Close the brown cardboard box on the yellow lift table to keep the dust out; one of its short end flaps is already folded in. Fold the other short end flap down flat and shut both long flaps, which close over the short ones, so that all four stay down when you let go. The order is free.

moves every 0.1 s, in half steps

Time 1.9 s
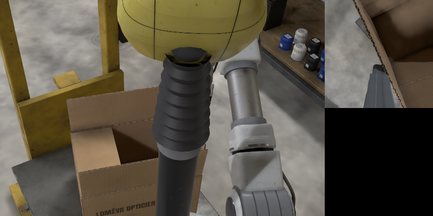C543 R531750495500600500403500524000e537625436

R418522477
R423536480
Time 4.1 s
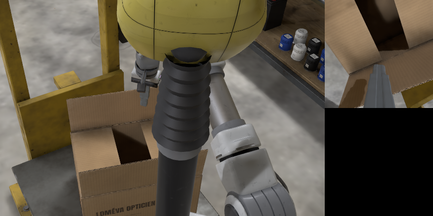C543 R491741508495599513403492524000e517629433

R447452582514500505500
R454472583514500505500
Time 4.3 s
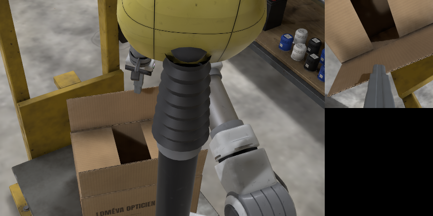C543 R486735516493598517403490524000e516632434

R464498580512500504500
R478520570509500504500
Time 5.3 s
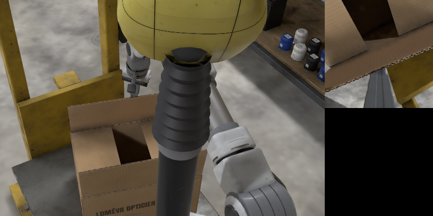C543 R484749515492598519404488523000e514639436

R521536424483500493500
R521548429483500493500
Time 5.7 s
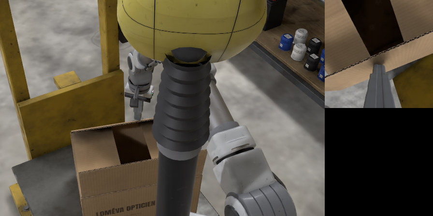C543 R488757502496600509403494524000e513638435

R510574458486500495500
R507576469489500495500
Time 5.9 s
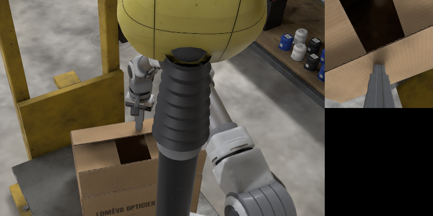C543 R489764497498600504403497524000e513642436

R505568482492500497500
R502552490494500498500
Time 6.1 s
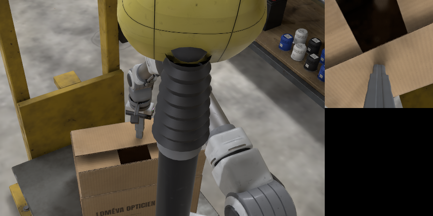C543 R489771495500600501403499524000e512647438

R501528498
hold
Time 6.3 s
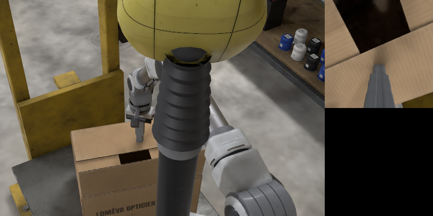C543 R489774495500600500403500525000e512650438

R500504500
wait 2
R504474488
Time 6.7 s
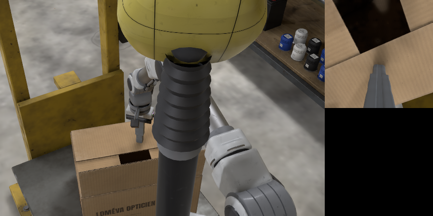C543 R489774495500600500403500525000e512650438

R508444471
R512412452
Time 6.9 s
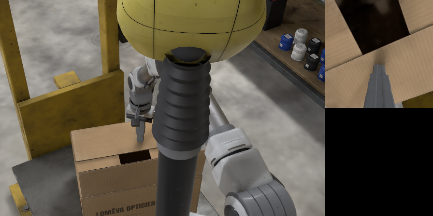C543 R490769492500600500403500525000e512644437

R516406438
R519406428
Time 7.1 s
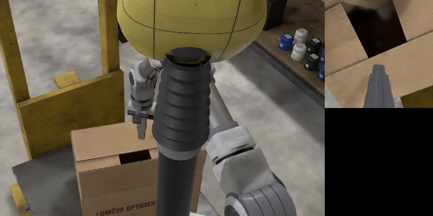C543 R491761487499600500403499524000e513633433

R521408417
R523416411
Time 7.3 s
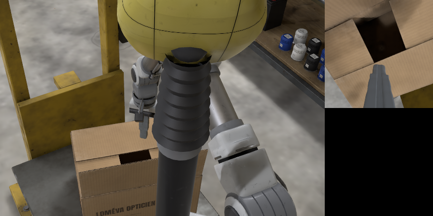C543 R493752479499600501403499524000e514622428

R524422407498500499500
R527430402
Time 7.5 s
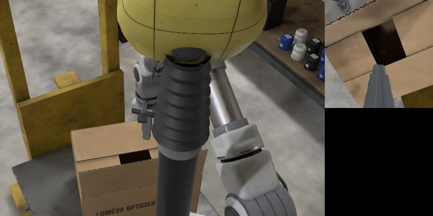C543 R496744471499600501403499525000e516613422

R528438397
R530452394
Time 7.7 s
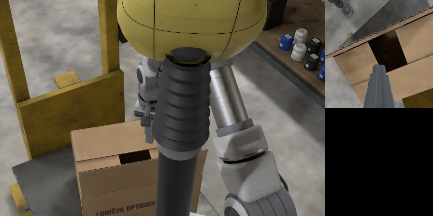C543 R498738461499600501403499524000e518604415

R526468396
R524492407
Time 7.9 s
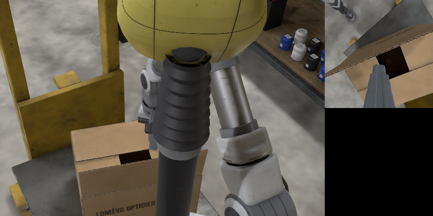C543 R501734451500600501403499524000e520598409

R521514422
R515542444
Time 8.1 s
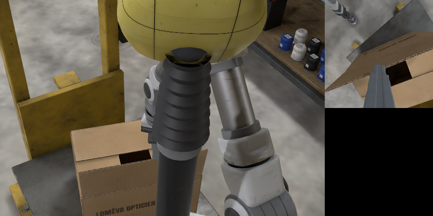C543 R503735443500600500403500525000e520596406

R506558470
R498564506
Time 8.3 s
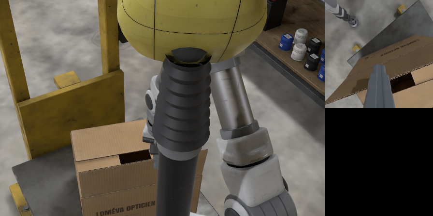C543 R504740439500600500403500524000e519598408

R491554538
R484534565
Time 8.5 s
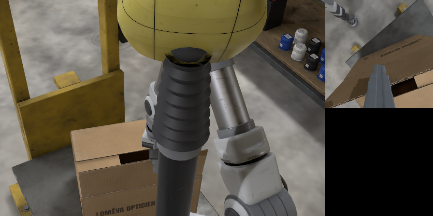C543 R503746442500600500403500525000e517603413

R479516576
R477510584
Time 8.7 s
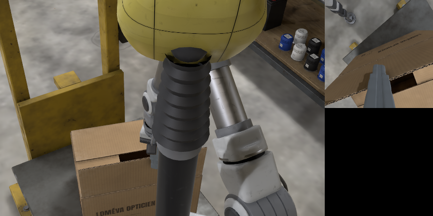C543 R501748449500600500403500524000e516607416

R477520584
R480532581
